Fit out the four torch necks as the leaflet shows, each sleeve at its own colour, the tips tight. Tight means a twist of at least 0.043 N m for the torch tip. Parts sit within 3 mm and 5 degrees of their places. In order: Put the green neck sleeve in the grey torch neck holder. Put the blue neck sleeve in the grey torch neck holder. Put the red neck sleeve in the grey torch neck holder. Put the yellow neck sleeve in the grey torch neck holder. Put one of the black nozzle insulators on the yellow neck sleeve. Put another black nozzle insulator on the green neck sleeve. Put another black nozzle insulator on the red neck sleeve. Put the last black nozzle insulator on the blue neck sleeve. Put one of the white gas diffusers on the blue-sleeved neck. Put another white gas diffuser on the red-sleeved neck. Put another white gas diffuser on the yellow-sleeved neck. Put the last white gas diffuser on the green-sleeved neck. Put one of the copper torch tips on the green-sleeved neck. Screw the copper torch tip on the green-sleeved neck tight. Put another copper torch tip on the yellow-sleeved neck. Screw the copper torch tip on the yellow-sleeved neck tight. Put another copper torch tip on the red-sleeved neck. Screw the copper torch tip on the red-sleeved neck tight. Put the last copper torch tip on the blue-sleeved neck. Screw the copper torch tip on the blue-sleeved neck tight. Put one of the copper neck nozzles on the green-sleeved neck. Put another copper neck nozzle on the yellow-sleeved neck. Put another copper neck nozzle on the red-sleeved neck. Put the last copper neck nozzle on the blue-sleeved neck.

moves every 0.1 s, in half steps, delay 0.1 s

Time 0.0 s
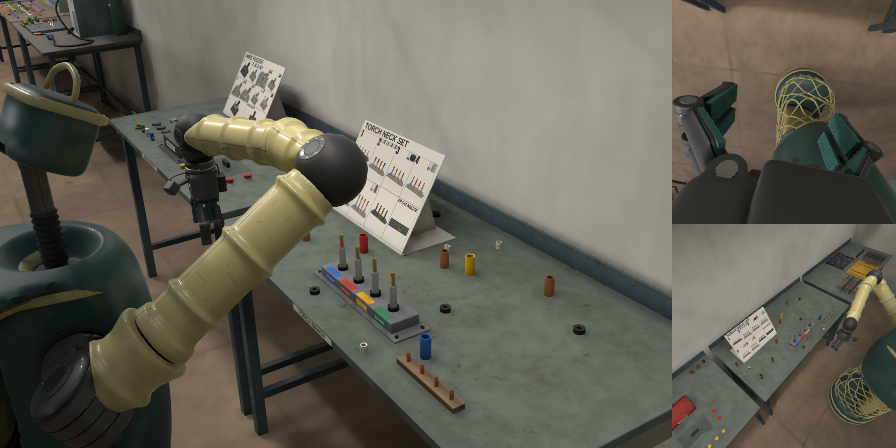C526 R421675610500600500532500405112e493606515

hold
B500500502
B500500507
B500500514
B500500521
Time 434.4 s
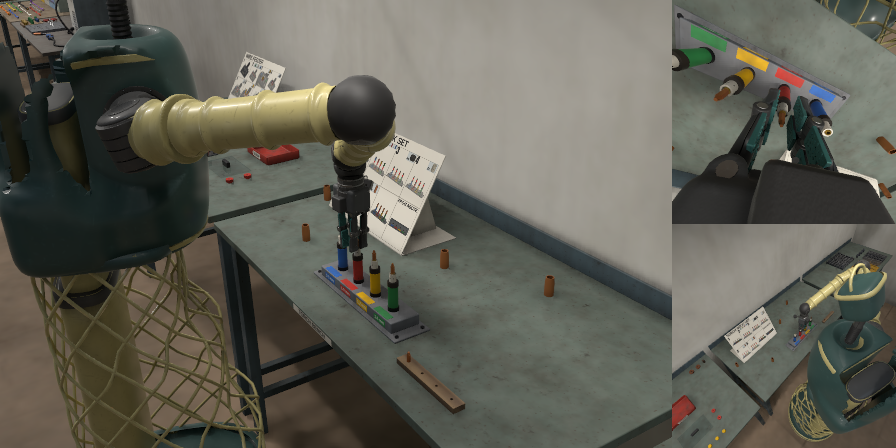C526 R501703647500600500432500573023e506590541

R509500495500406500500
R508500497500406500500e499490503
R509498501500404500500
R509500501500404500500
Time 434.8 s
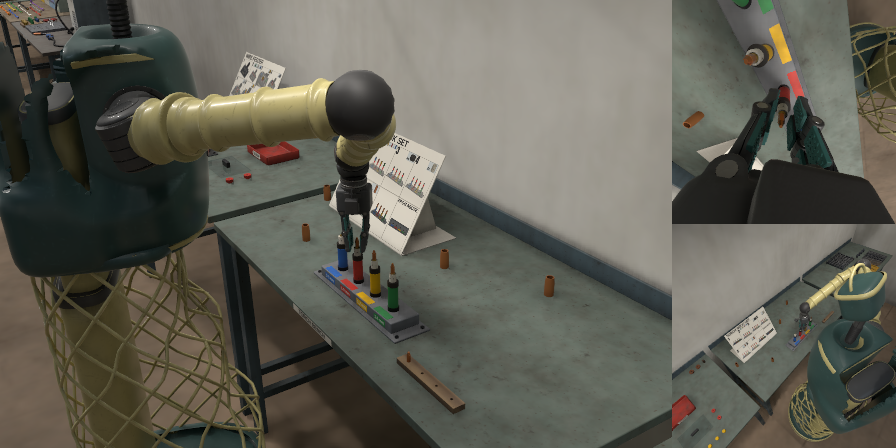C526 R502703646500600500400500508023e506588541

R510500503500402500500e503492508
R508500505500402500500
R507500506500402500500e504492511
R505500509500400500500
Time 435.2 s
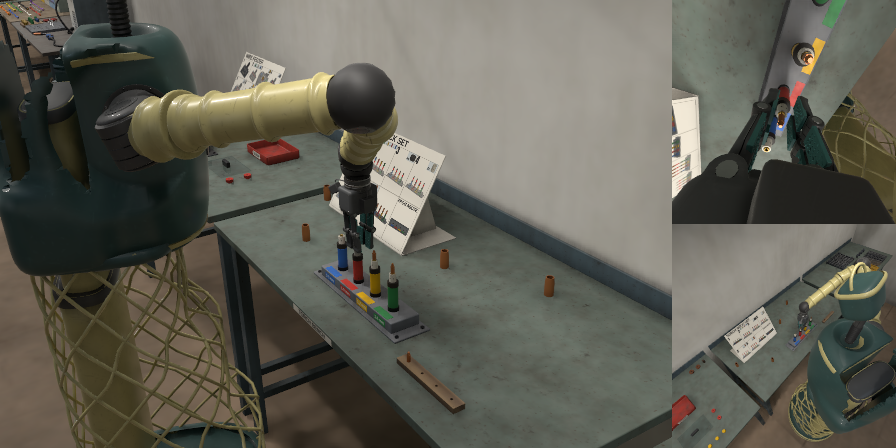C526 R504704646500600500422500438023e506585542

R505498509500400500500e503492514
R503498509500400500500
R502500510500400500500
R500500511500400500500e506494515
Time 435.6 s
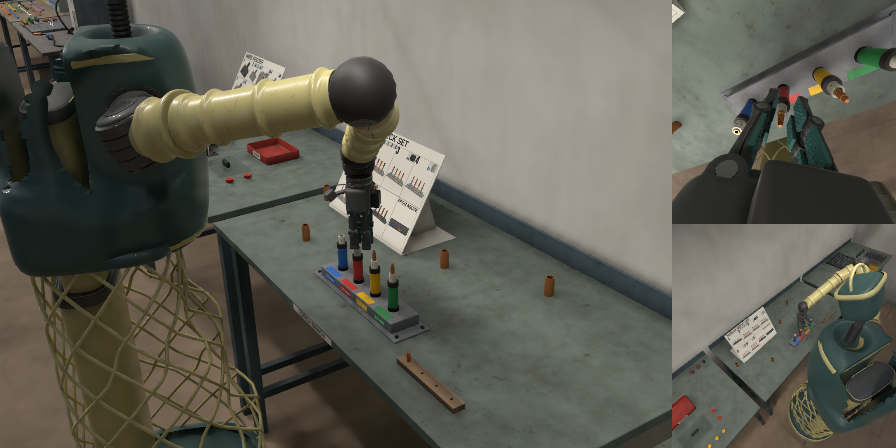C526 R506703648500600500487500401023e507583545

R497500510500400500500
R497500510500400500500
R495500508500406500503e504494511
R494498507500416500500
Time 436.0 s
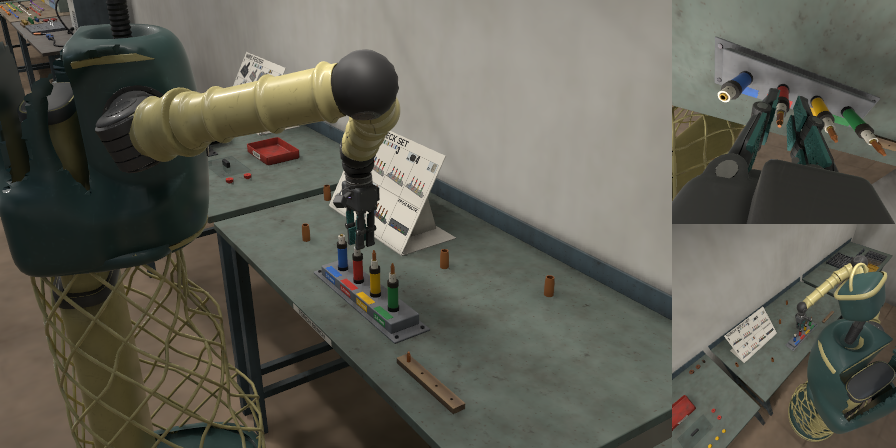C526 R505704650500600500560500420023e508581549

R495498504500434500491
R497500503500456500500
R497500503500474500496
R498498501500484500500
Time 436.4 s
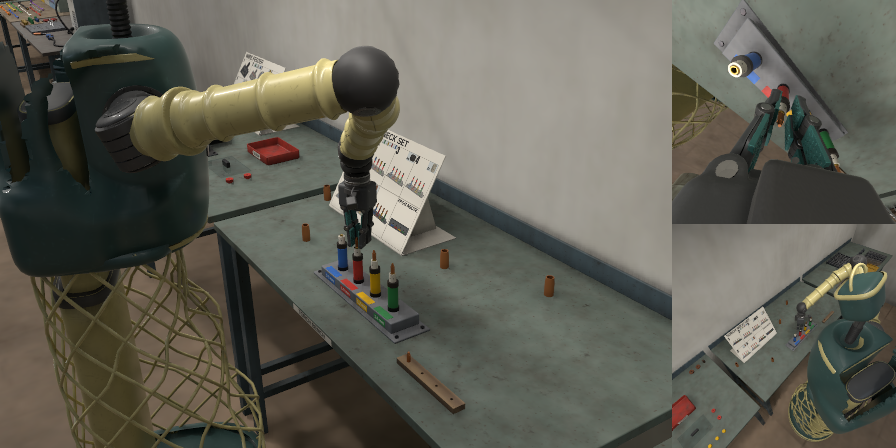C526 R504704651500600500588500453015e509580551

R498498501500490500485
hold
R502500499
hold
hold
